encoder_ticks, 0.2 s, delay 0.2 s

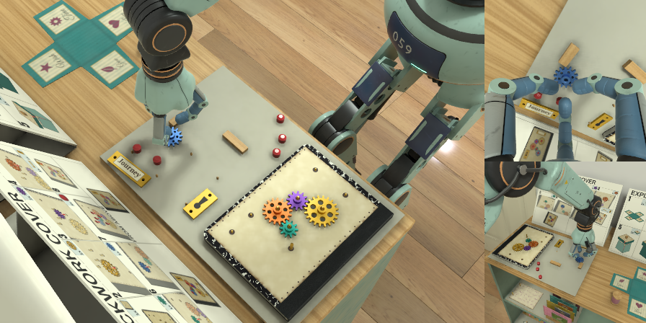R joints 8 41 80 1 49 -112, 561 -86 846, 0 -1 -100, -22 98 -1, 20, tips 0 -18 132, 16 9 132, -16 9 132. Torso joints 240. Camera 839 442 1713, -33 -39 -86, -80 60 3
2141,2514,2963,2062,2606,777,20,0,-18,132,16,9,132,-16,9,132,240

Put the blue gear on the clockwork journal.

2140,2525,2964,2063,2591,772,20,0,-18,132,15,8,132,-16,9,132,240
